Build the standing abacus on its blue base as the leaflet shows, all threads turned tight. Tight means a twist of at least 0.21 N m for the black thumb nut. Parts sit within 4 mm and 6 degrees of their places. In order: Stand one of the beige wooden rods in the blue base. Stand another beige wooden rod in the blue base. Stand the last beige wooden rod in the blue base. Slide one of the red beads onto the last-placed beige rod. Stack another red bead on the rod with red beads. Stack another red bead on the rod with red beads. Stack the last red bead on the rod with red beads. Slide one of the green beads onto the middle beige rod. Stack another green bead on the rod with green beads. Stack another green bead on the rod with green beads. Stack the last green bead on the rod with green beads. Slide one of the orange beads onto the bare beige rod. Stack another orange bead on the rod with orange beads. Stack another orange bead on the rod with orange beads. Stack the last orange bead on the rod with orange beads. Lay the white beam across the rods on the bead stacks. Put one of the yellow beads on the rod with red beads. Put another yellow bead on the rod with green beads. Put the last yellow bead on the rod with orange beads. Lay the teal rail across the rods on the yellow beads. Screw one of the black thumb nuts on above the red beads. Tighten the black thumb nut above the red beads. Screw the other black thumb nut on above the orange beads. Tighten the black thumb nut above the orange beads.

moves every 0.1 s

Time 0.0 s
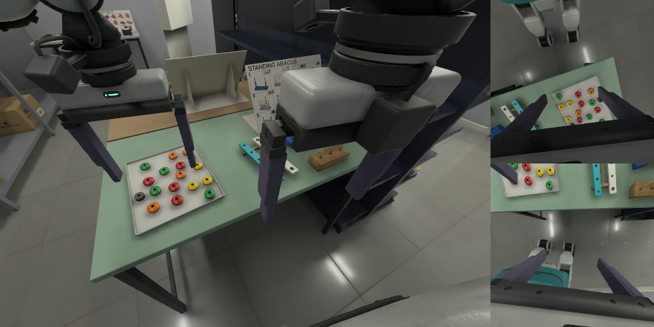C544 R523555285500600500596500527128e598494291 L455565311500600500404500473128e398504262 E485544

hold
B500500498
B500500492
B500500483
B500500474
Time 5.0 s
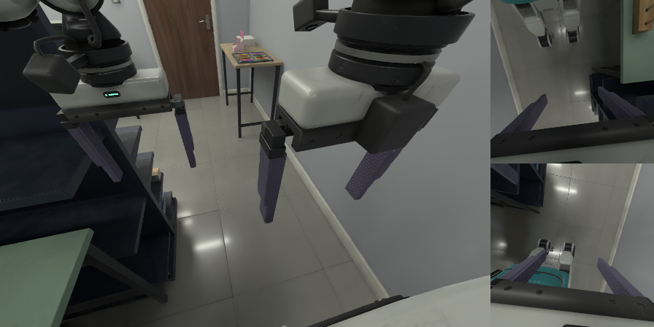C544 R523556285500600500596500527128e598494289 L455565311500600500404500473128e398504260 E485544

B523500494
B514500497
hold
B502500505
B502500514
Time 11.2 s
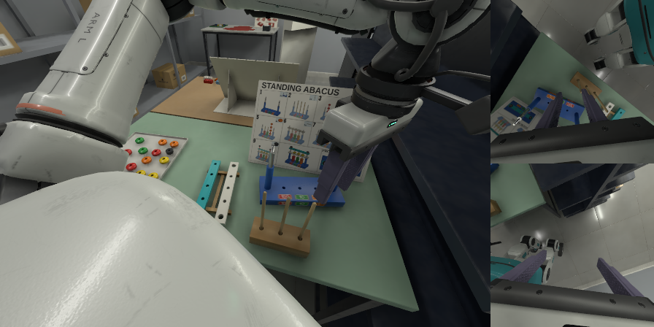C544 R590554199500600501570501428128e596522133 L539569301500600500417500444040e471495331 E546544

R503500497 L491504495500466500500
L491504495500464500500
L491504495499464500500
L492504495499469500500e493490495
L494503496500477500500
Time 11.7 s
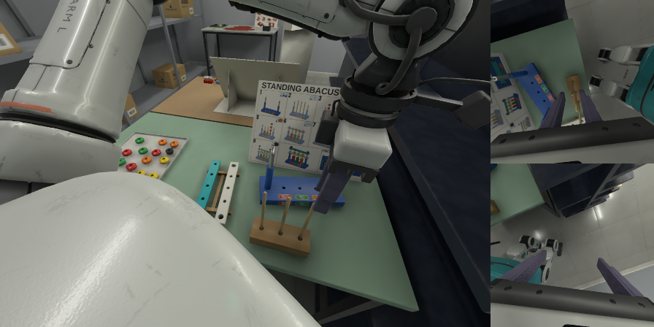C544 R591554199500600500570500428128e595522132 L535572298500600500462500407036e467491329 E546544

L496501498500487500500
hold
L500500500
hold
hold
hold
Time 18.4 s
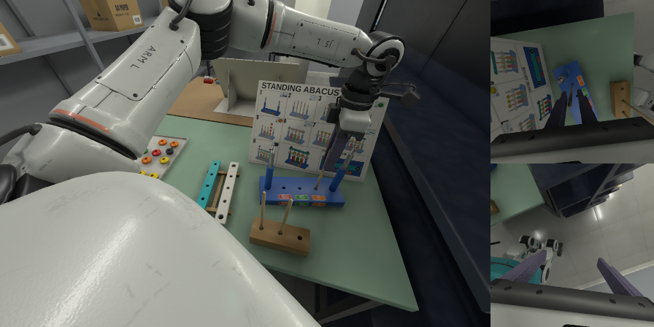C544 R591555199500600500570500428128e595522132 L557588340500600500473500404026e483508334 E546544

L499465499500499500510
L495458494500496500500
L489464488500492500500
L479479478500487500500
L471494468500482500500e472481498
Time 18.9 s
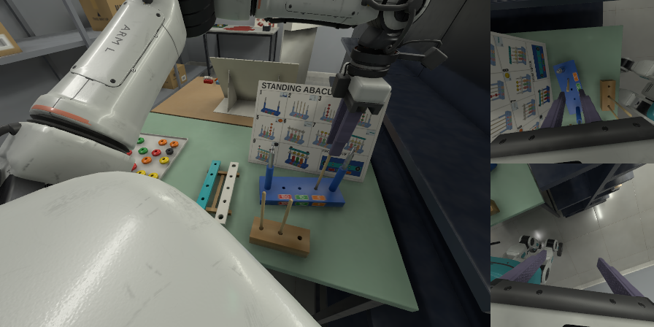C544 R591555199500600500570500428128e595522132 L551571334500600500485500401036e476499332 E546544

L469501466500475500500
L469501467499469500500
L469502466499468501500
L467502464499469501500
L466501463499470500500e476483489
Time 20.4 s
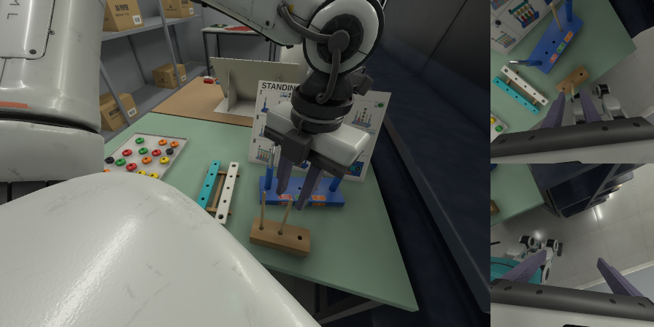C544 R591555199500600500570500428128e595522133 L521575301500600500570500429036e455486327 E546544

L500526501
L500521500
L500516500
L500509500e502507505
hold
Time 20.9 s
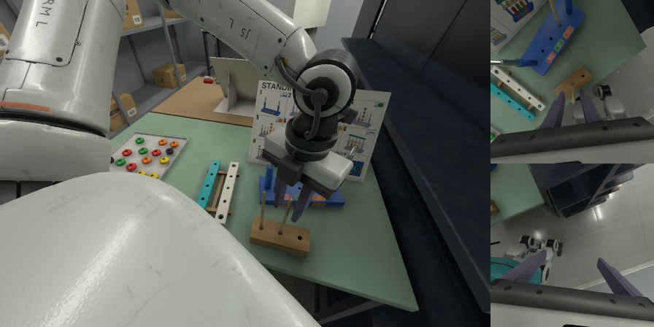C544 R591555199500600500570500428128e595522133 L521587302500600500570500429036e459489329 E546544

L500500500
hold
L500500500500500500464
hold
hold
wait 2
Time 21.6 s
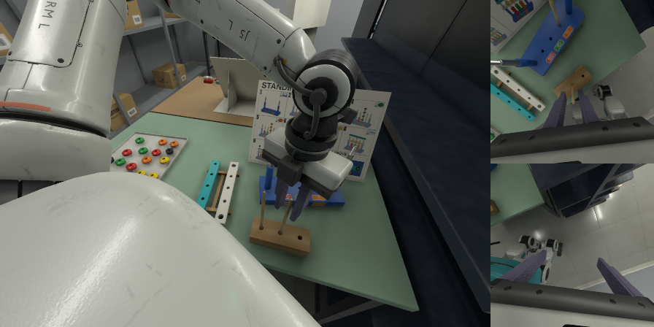C544 R591554199500600500570500428128e595521133 L521587302500600500570500429030e458490329 E546544

hold
hold
hold
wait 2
L500483500
L501466501
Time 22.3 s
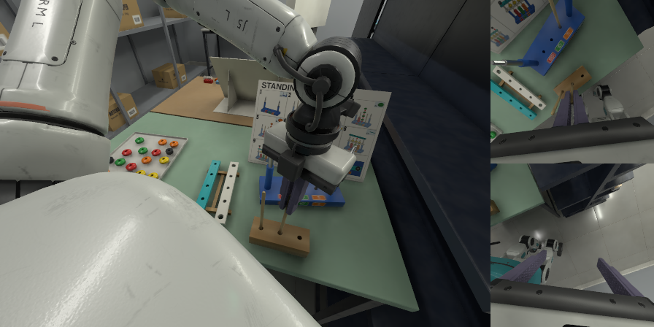C544 R591554199500600500570500428128e595521132 L521582302500600500570500429007e457489329 E546544

L504460507
L509464515
L516480529
L523498541e513506505
L527508547
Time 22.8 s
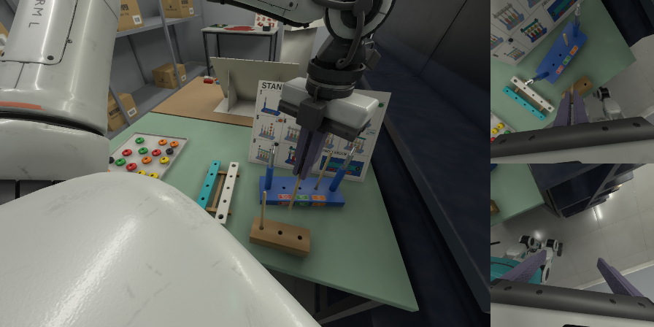C544 R591554199500600500570500428128e595522132 L530571316499600499570500429007e456489329 E546544

L528509547
L527510547
L526511546
L520515536
L514517524
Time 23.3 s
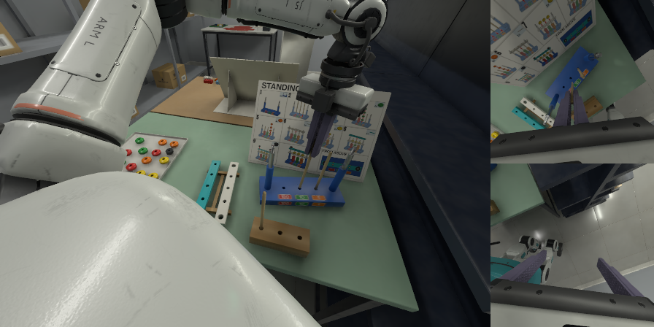C544 R591555199500600500570500428128e595522132 L542577338499600499570500429007e468497333 E546544

L507512512
hold
hold
hold
hold
L501502500
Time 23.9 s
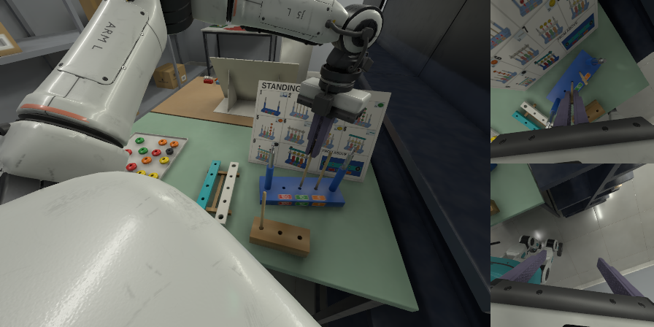C544 R591555199500600500570500428128e595522132 L543579340500600500570500429007e470499334 E546544

L501505500
L501506500
L500505500
L500505500
L500506500
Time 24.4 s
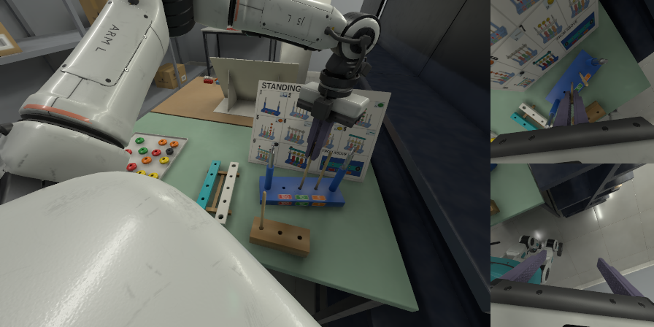C544 R591555199500600500570500428128e595522133 L544582340500600500570500429007e470500334 E546544

L500506500
L500506500
L500506500
L501505500
L501505499
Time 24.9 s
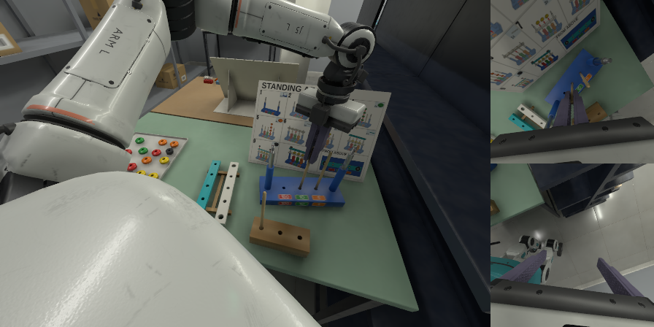C544 R591555199500600500570500428128e595522132 L544585340500600500570500429007e471501335 E546544

L501505499
L500505500
L500505500
hold
L501501500
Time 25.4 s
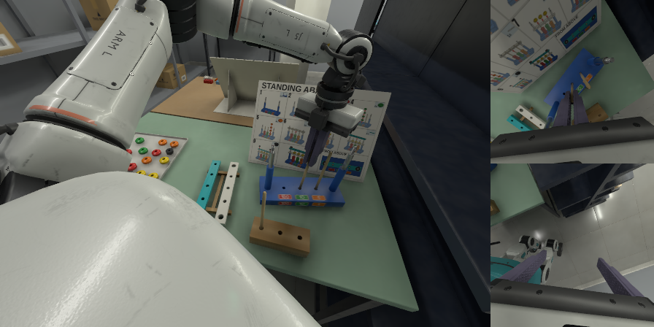C544 R591555199500600500570500428128e595522133 L544587340500600500570500429007e471502335 E546544

hold
hold
L500501500500500499519
hold
hold
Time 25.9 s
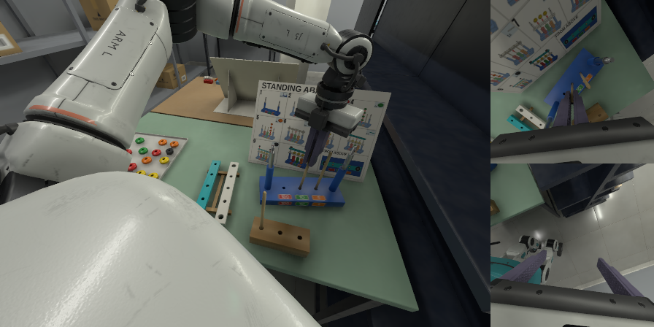C544 R591555199500600500570500428128e595522133 L544587340500600500570500429007e471502335 E546544

hold
hold
hold
hold
hold
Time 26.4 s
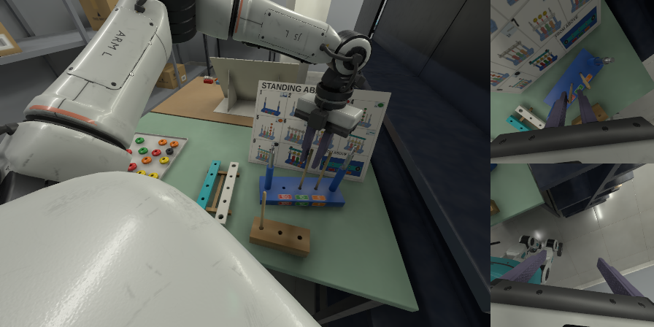C544 R591555199500600500570500428128e595522132 L544588340500600500570500429026e471502335 E546544

L500480500
L499462498500500500510
L490459490
L480468480
L471482471
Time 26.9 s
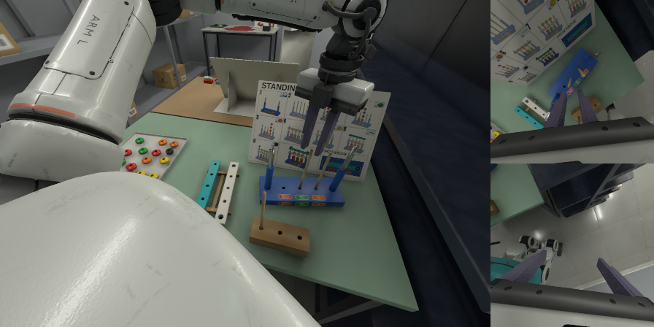C544 R591555199500600500570500428128e595522133 L539572336501600500570500429036e464496333 E546544

L465494464
L463500462e468492496
L462502461
L462503461
L464503463
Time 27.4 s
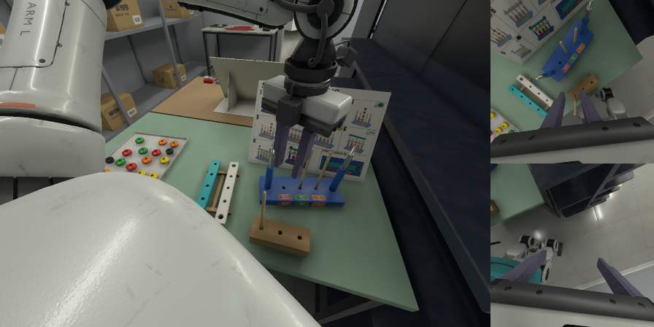C544 R591554199500600500570500428128e595522133 L520571315501600501570500429036e446492331 E546544

L470502469
L477501477e485498496
L487501487
hold
hold
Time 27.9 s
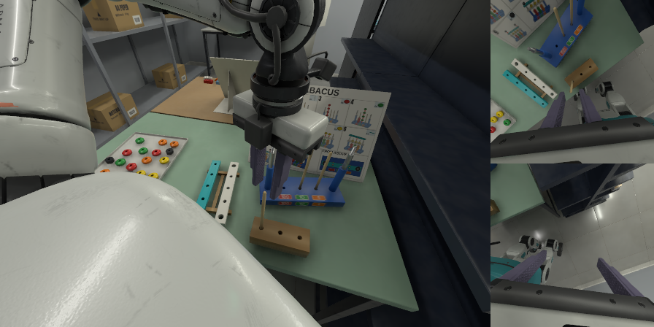C544 R591555199500600500570500428128e595522133 L509572305500600500570500429036e439492330 E546544

hold
L500512500
L500523500
L500528500
L500526500
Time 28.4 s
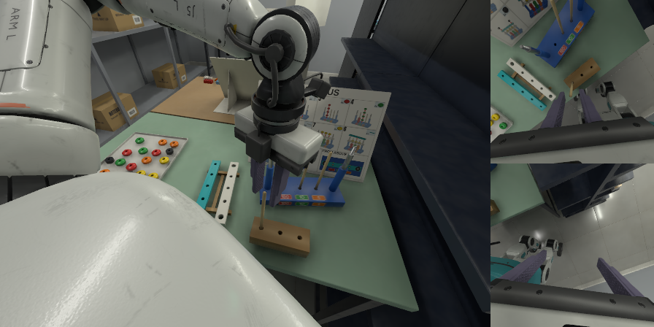C544 R591555199500600500570500428128e595522132 L509580305500600500570500429036e442494332 E546544

L500522500e506514510
L500517500e504513509
L500509500
hold
hold
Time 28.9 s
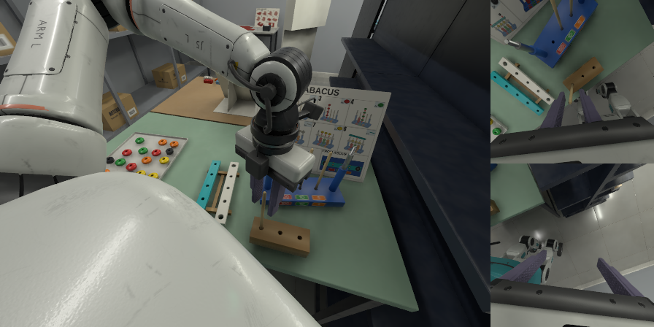C544 R591555199500600500570500428128e595522132 L509587305500600500570500429036e444498335 E546544

hold
L500500500500500500464
hold
hold
hold
hold
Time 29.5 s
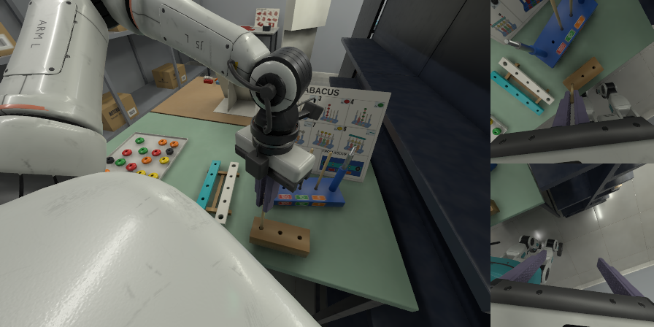C544 R591555199500600500570500428128e595522132 L509587305500600500570500429007e444498335 E546544

hold
hold
hold
L500484500
L501467501
L503460505
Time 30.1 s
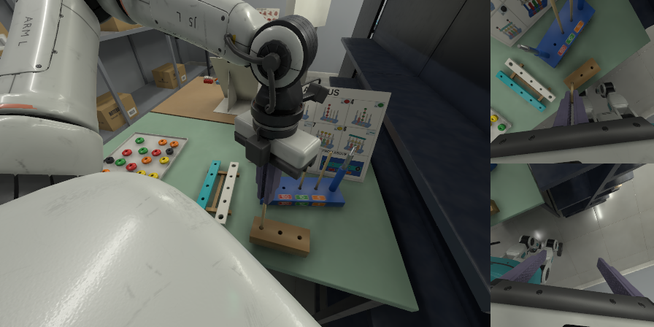C544 R591555199500600500570500428128e595522133 L510578305500600500570500429007e442497334 E546544

L507464512
L515480525
L523497538e513501503
L526506545
L526509545
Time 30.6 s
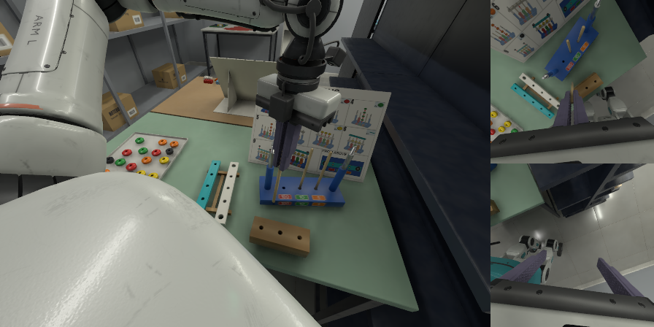C544 R591555199500600500570500428128e595522132 L519571320499600499570500429007e445497334 E546544

L526510545
L525511543
L519515534
L513517522
L506511511
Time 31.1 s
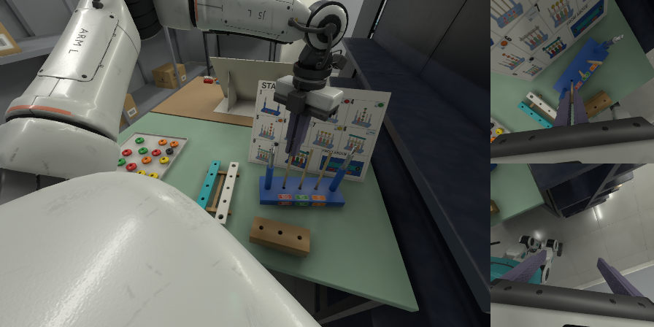C544 R591555199500600500570500428128e595522132 L530578340499600499570500429007e456502337 E546544

L502504503
hold
hold
hold
L501502500e502497498
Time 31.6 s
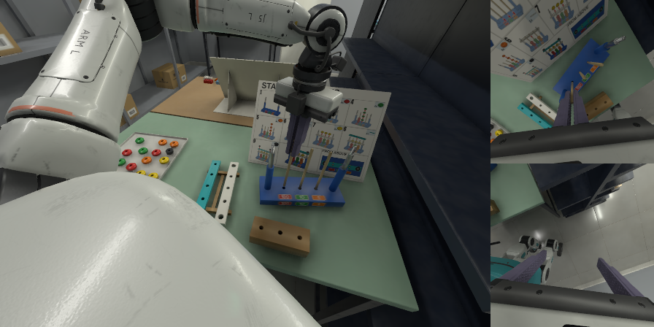C544 R591555199500600500570500428128e595522132 L530579341500600500570500429007e456502338 E546544

L501504500
L501505500
L501506500
L500506500
L500506499
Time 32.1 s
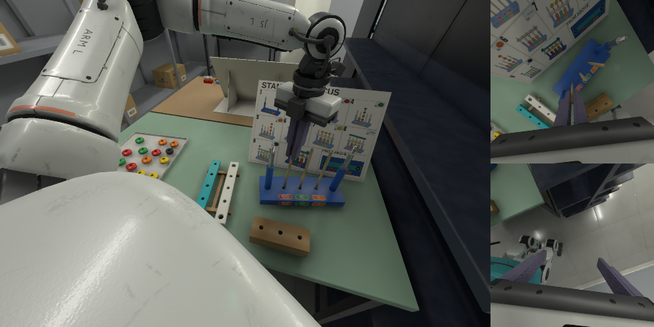C544 R591554199500600500570500428128e595521132 L531582341500600500570500429007e457502337 E546544

L500505500
L501505500
L501506500
L501506500
L501506500
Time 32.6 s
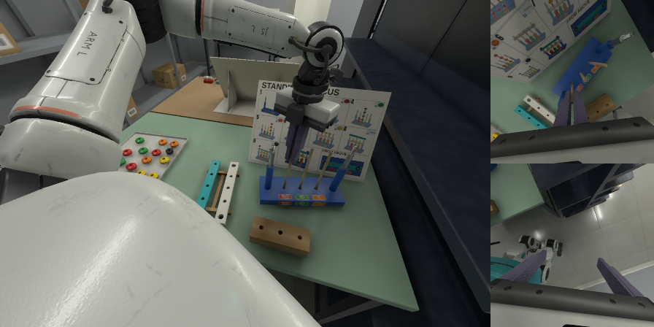C544 R591554199500600500570500428128e595521133 L531585341499600500570500429007e457503338 E546544

L501506500
L501506500
L500505500
L500503500
hold
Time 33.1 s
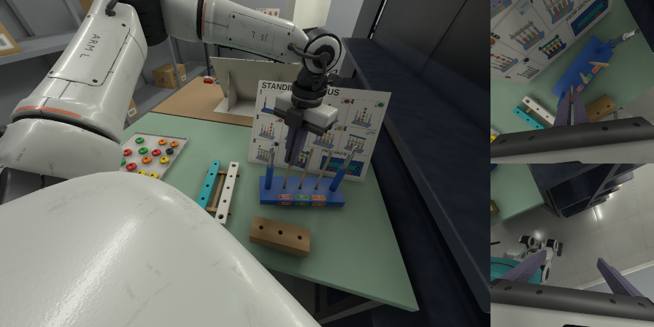C544 R591554199500600500570500428128e595521133 L531587341499600500570500429007e458504338 E546544

hold
L501501500500500499519
hold
hold
hold
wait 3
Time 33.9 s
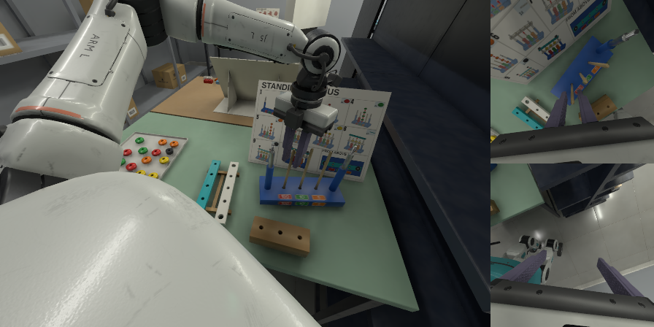C544 R591554199500600500570500428128e595521132 L531587341500600500570500429026e457504338 E546544

hold
L500481500
L498462502500500500518
L490458508501499500500
L480466517502497500500
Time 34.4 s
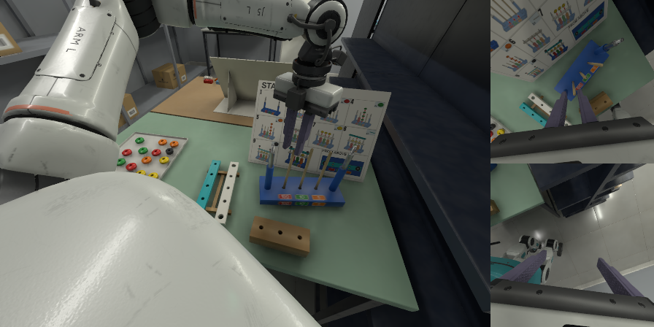C544 R591554199500600500570500428128e595521133 L529575342501600501570500429026e454501337 E546544

L469481526504496499500
L461494532505495499500
L456503531505494499500e458520503
L455509528505494499500
L454513525506494498500e454532499
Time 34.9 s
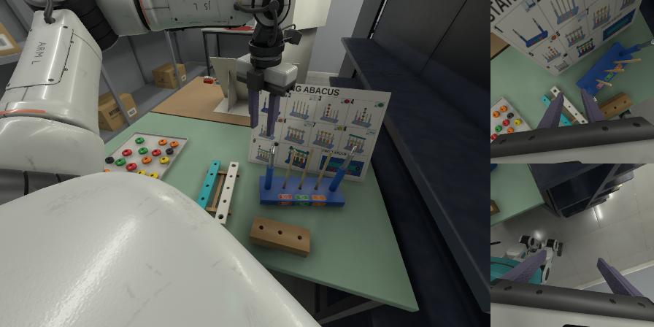C544 R591554199500600500570500428128e595522132 L508572358503600509577504436044e432508337 E546544

L453514521506493497500
L453517519506493497500
L453518517505494497500
L454519515505494498500
L453520515505494498500
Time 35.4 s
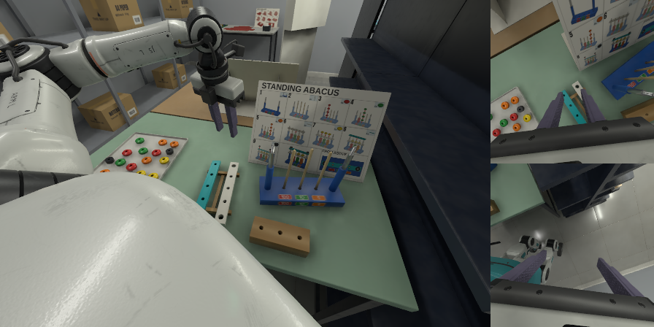C544 R591555199500600500570500428128e595522132 L482581368508598520584504447044e407530330 E546544

L453519516505494498500
L452519516505494498500
L452519515505494498500
L452519515505494497500
L453519515505494497500
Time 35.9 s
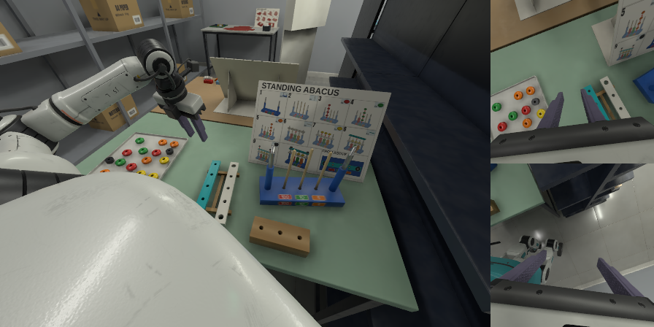C544 R591555199500600500570500428128e595522132 L456592376511595530590503457044e392553313 E546544

L453520515505494498500e487529467
L453519515505494498500e491526469
L453519515505494498500e493524469
L452519515505494498500e495519472
L453519515505494497500e496516474
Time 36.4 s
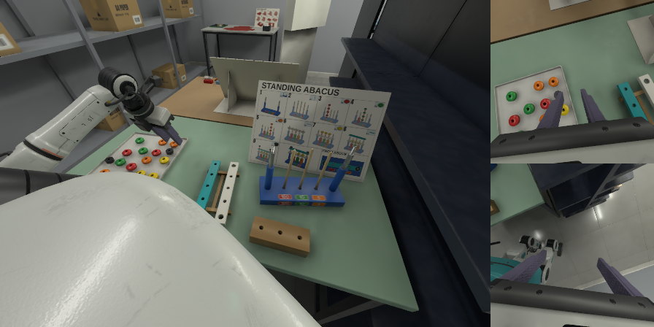C544 R591554199500600500570500428128e595522132 L430602385512591540594502467044e387567296 E546544

L453519515506494497500e498513477
L455518515505495498500e500512483
L465514511504496499500
L476509507503497499500
L488504504502498499500
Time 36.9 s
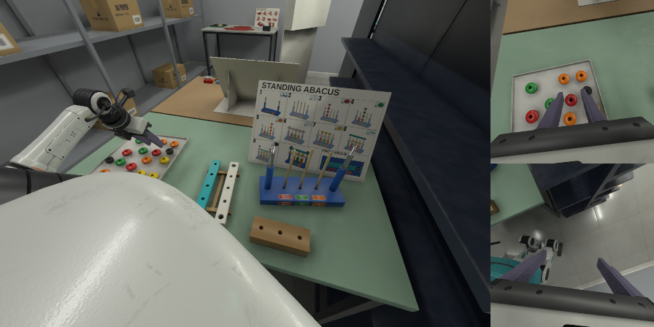C544 R591554199500600500570500428128e595522132 L409611391513587548597500475044e387572288 E546544

hold
hold
hold
hold
L500511499500500501497
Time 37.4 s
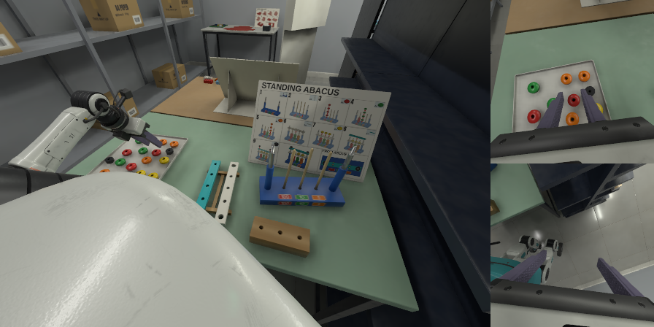C544 R591554199500600500570500428128e595522133 L408611392513586549597499476044e387572287 E546544

L501521498500501501500e502507495
L501522498e503508495
L500516500e502505497
L499509500
L500503500
